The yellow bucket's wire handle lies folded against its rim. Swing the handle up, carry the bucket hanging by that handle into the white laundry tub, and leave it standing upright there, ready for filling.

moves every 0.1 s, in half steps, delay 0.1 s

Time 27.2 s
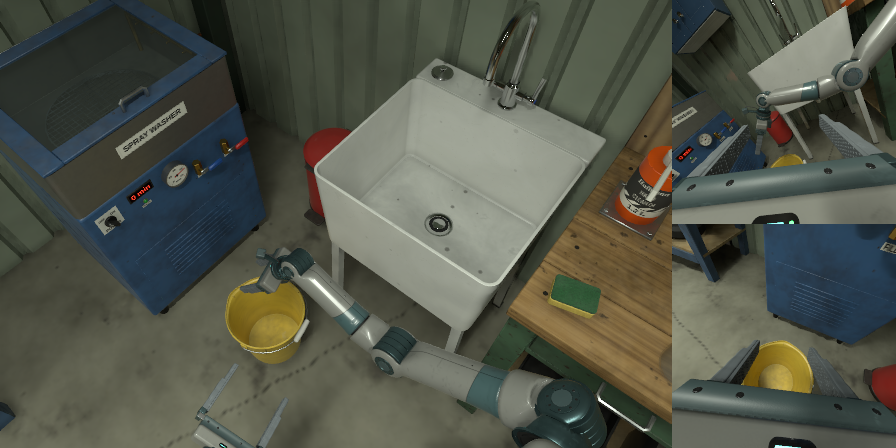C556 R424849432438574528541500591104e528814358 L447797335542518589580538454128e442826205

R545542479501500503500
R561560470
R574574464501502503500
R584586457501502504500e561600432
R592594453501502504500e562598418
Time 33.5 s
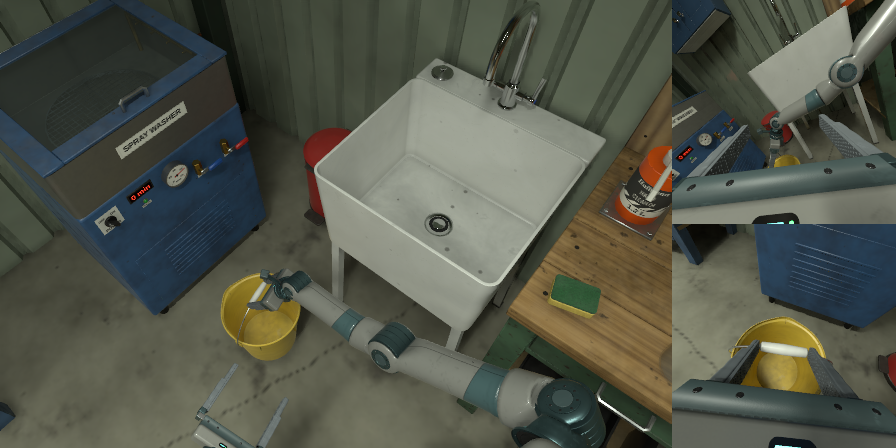C556 R423880433443576530546500589090e526810359 L447797335542518589580538454128e442826205

R500390500
R503378499
R503374499501502503500
R503384499
R503400499
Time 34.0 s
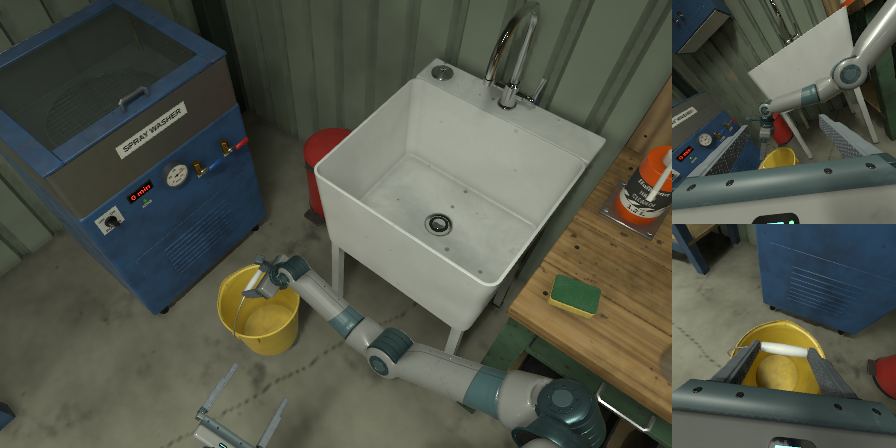C556 R423859433443577529546500589089e525811356 L447797335542518589580538454128e442826205

R502422501
R502444501e496484511
R500466500e501490511
R502480501e501494509
hold
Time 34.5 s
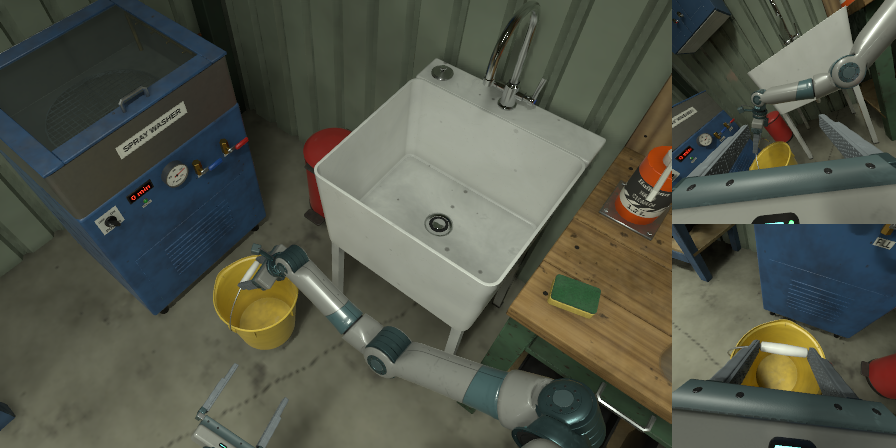C556 R423846433443577529546501589089e523809356 L447797335542518589580538454128e442826205

hold
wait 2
R505486498
R508476496
R511458493
R515442493
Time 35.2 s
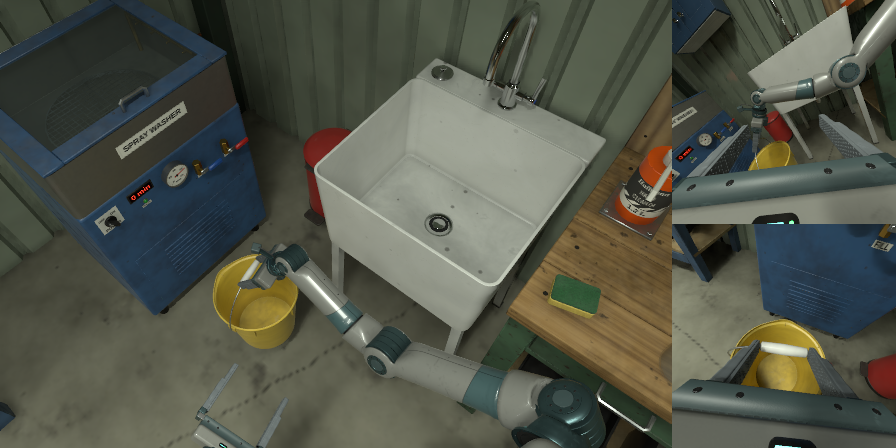C556 R423845433443576530546500589089e523809356 L447797335542518589580538454128e442826205

R521422488502502501500
R525404488
R529384482502504501500
R532368481500504500500
R534356480500506500500e482464504
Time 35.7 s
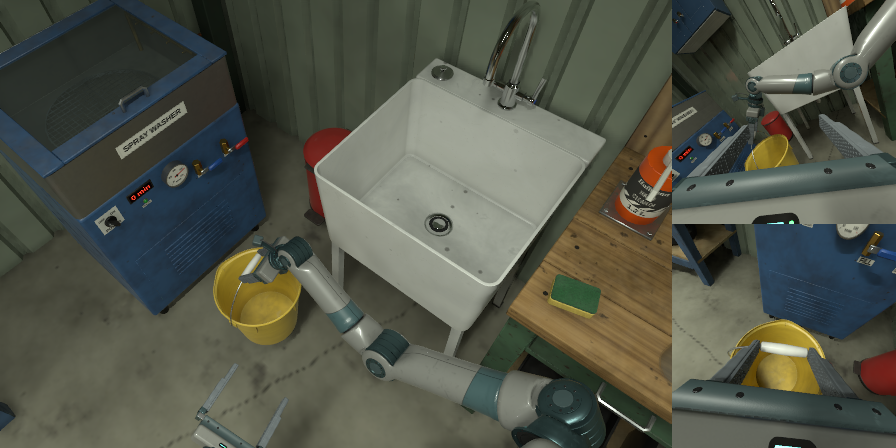C556 R427830431443576531547500588089e522809354 L447797335542518589580538454128e442826205

R537352479500506500500e482456511
R539350479500508500500e481450513
R539348479500508500500
R539348479500508500500
R539348477500508500500
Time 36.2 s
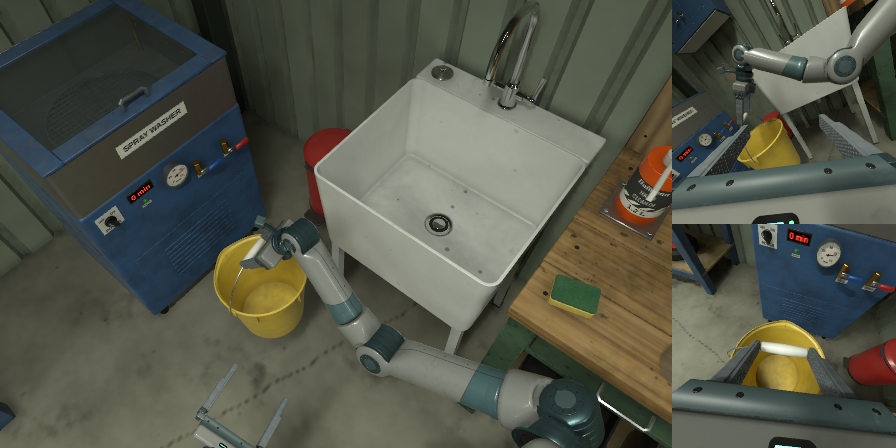C556 R434802427444576533551500586089e518801355 L447797335542518589580538454128e442826205

R539348477500508500500
R539348478502508501500e481418519
R539348479502508501500e476408509
R539350479502508501500e473402499
R539350479499508502500
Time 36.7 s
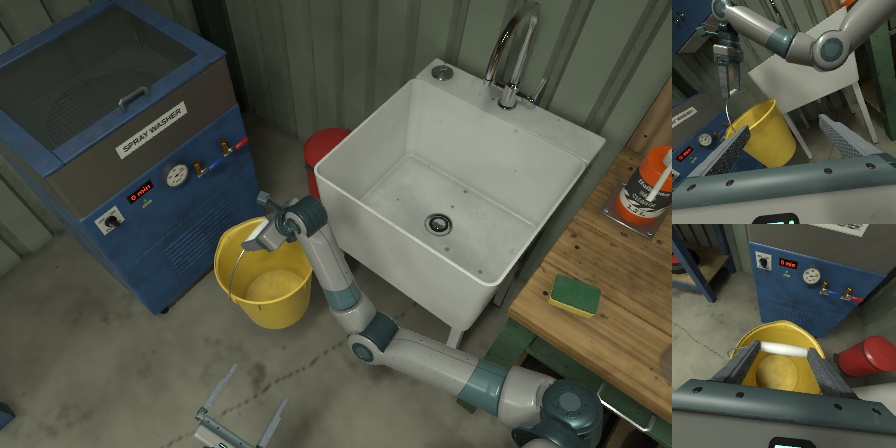C556 R442772423447576536556500583089e513785357 L447797335542518589580538454128e442826205

R539350477499510502500e475390492
R541350478501510503500e477384488
R541348478501510503500e476378471 Le501502504
R540350476501510503500e475370456
R540350476501510503500e481364451
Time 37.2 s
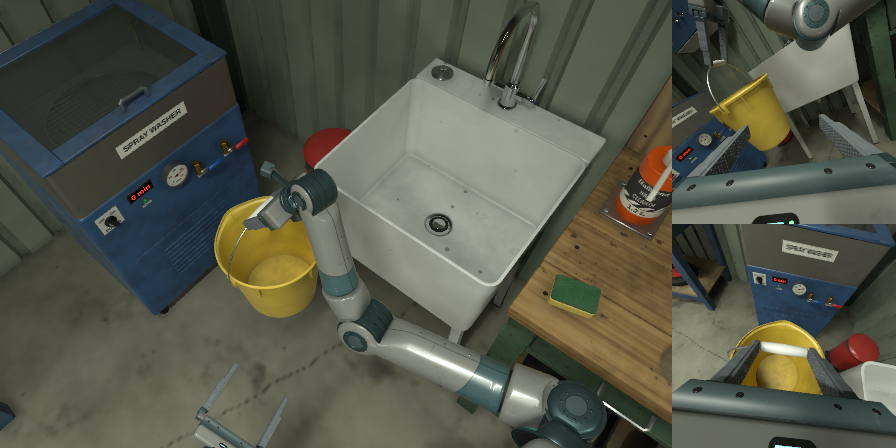C556 R449743419449576540561500579089e508763355 L447797335542518589580538454128e442826205

R540350476501510503500e491362453
R540350476501510503500e502364456
R542350476501510503500e514364465
R542350476503510503500e525366477
R542350476503510503500e537370485
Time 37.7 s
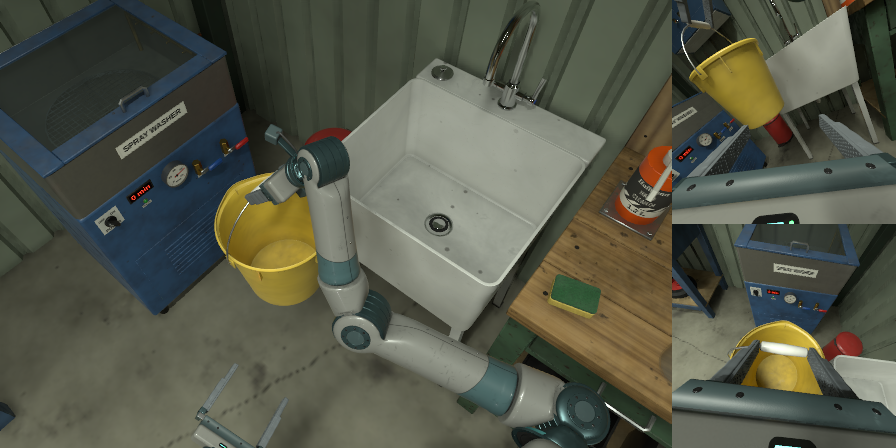C556 R457713415451576543567500575089e506735346 L447797335542518589580538454128e442826205

R543350479503510503500e549370491
R547352480503508503500
R556354483503508503500
R566358487503508503500
R577366492503510503500
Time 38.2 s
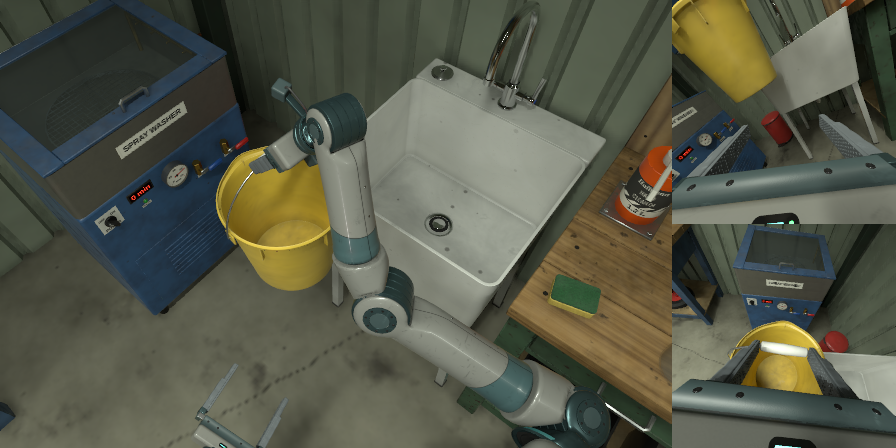C556 R464687411454575547571500570089e516708344 L447797335542518589580538454128e442826205

R587378498503510503500
R595394505503508503500e585402497
R606410513501508503500e580418495
R614424518501508503500e573432497
R626438526501508503500e561448500
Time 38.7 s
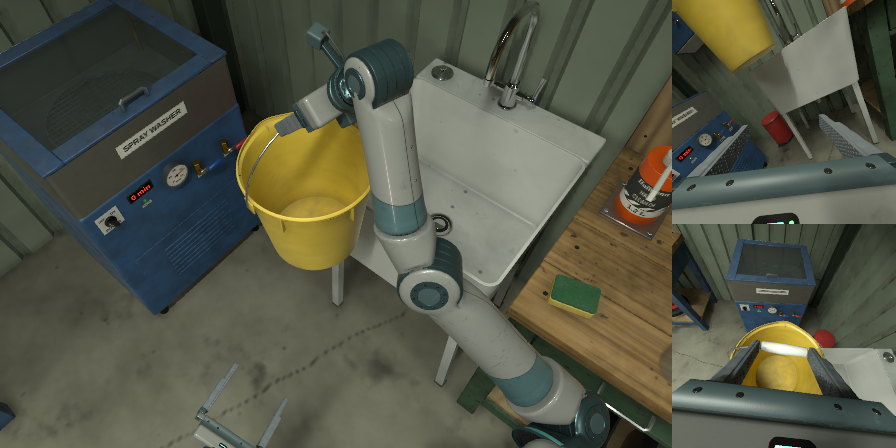C556 R482661411457574551576499565089e534685344 L447797335542518589580538454128e442826205

R637452532501508503500e551460500
R643468538499508502500e539470498
R646480541499508502500e530476498
R648494544499508502500e527478496
R649502547499508502500e531476496
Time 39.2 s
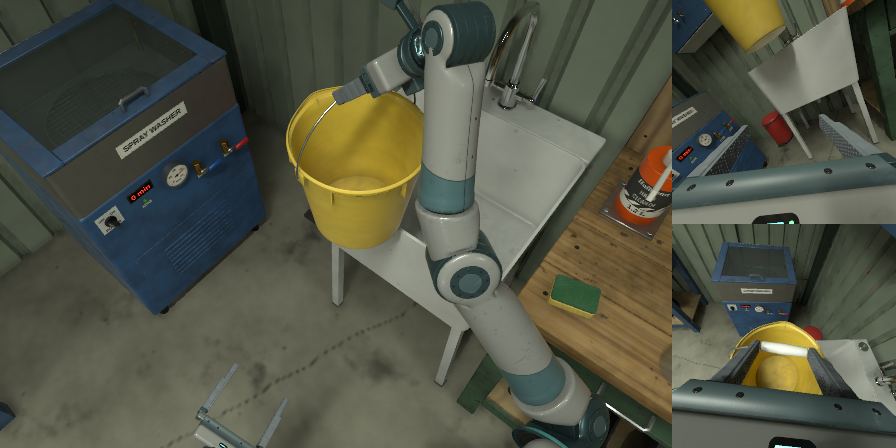C556 R508652418459573554579499561089e544677343 L447797335542518589580538454128e442826205

R648506548499510502500e538472494
R648506548e549468498
R648506548499508502500e556470509
R647508546497508501500e563472513
R641514546e559478520
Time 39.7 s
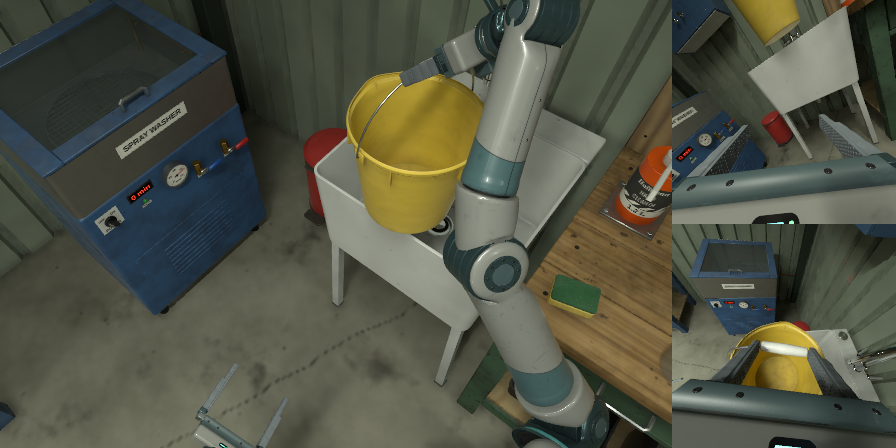C556 R537653429462573556582499557089e552671342 L447797335542518589580538454128e442826205

R633522543499506502500e549486525
R618534538e527498526
R599548532499504502500e509508524
R578566525e487516519
R559580518e473516504
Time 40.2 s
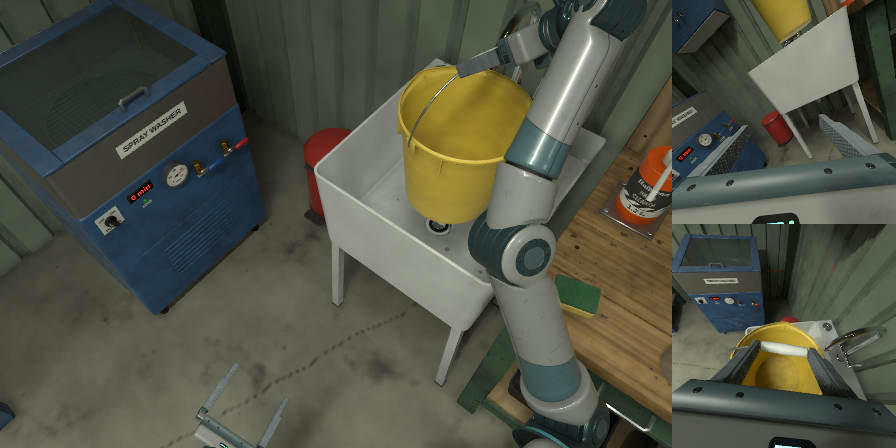C556 R563658438463573557584500554089e560669346 L447797335542518589580538454128e442826205

R540598512498502499500e457518490
R523610506e445524488
R511620504e439532494
R504624508e437540504
R503624516496500499500e446542515
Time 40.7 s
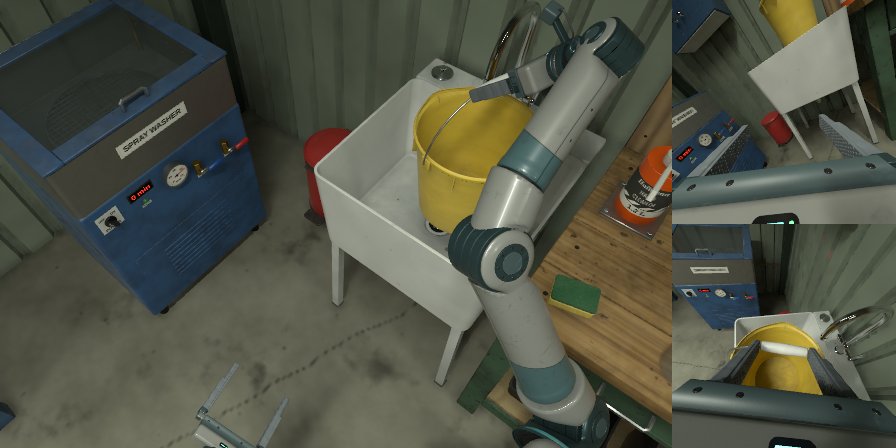C556 R571678442464573558585499553089e552673345 L447797335542518589580538454128e442826205

R504622527e455544527
R504618539e466546537
R502612551e476546547
R502606562497500501500e485548556
R503602571e492548561
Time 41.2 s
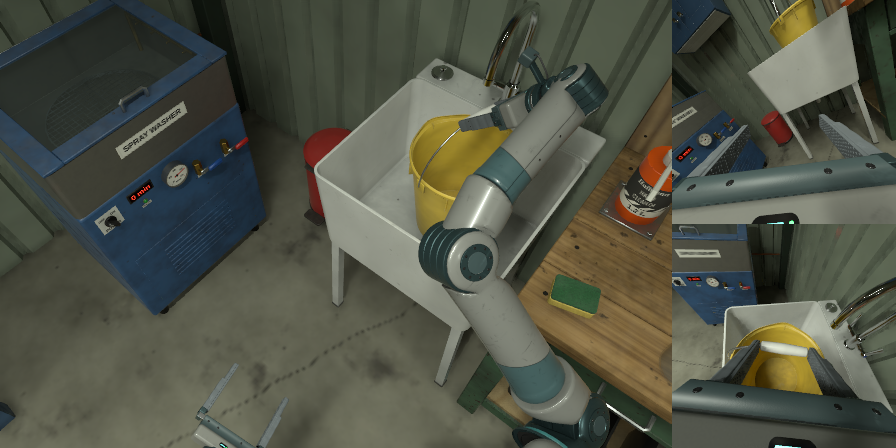C556 R571704448465575557585499553089e542682350 L447797335542518589580538454128e442826205

R504600575e496554568
R504598575e493562571
R503600566500500500500e490564566
R503598554e488560555
R503592535498502499500e487552538
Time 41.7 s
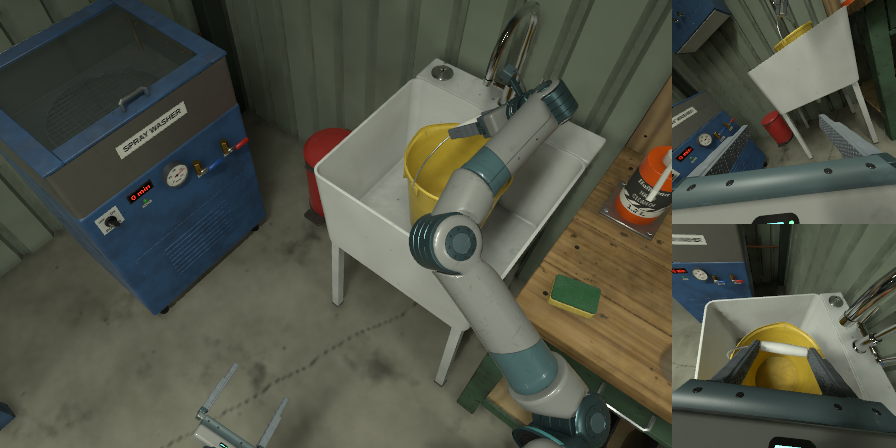C556 R570725463465575556585500553089e541692363 L447797335542518589580538454128e442826205

R502580520e487542527
R501564509e487534519
R501550503e487526513
R502536501e490520509
R501524498
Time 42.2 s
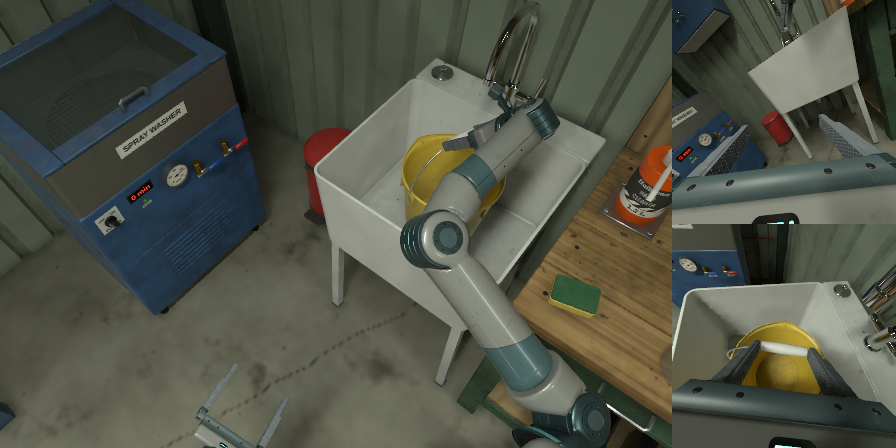C556 R570742469465576555585500553089e538701368 L447797335542518589580538454128e442826205

R501512496
R501504496
hold
hold
hold
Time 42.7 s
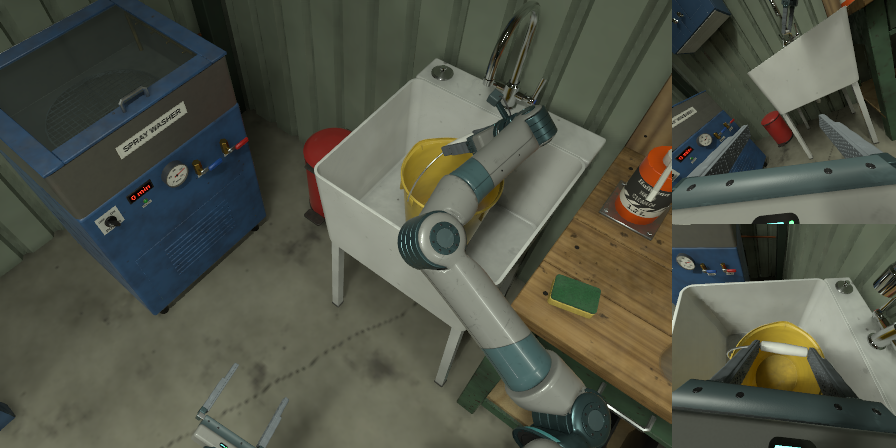C556 R571745468465576556585500553089e537702369 L447797335542518589580538454128e442826205

R501496498500500500500
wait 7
R501498498500500500531
R501500498
R501502498
hold
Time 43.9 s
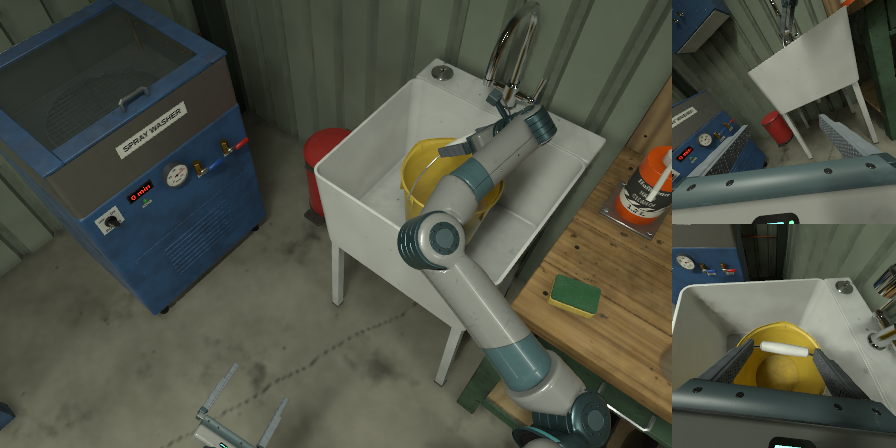C556 R570745468466576556585500553121e537702369 L447797335542518589580538454128e442826205

hold
hold
R503496497
R507488492
R510478484
R518462472500498500500
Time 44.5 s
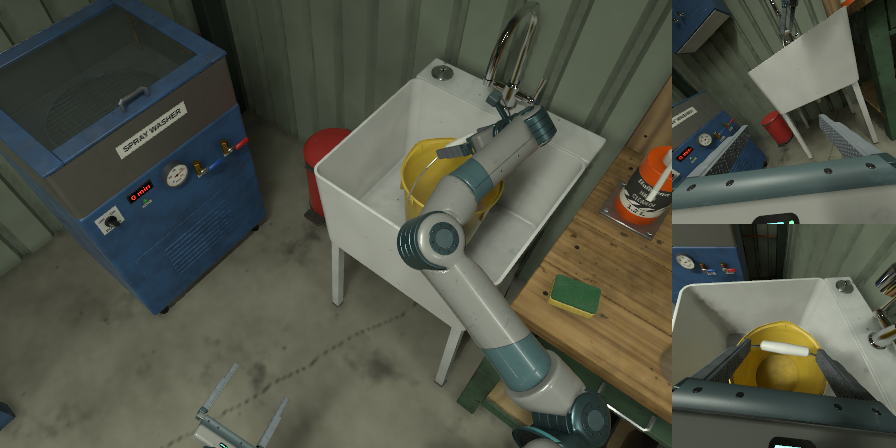C556 R571745468466576555585500553120e537702369 L447797335542518589580538454128e442826205

R524446462
R533426446
R539412435
R544404428
R544404426
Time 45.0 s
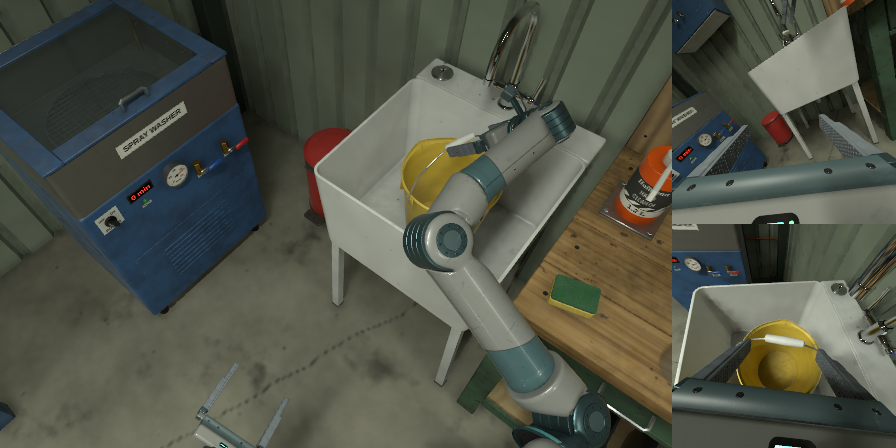C556 R576734460465576555585500553120e539695365 L447797335542518589580538454128e442826205

R542414434e524448462
R536428445e522456467
R525446458e517468474
R518462472e510480484
R510478484e505490491
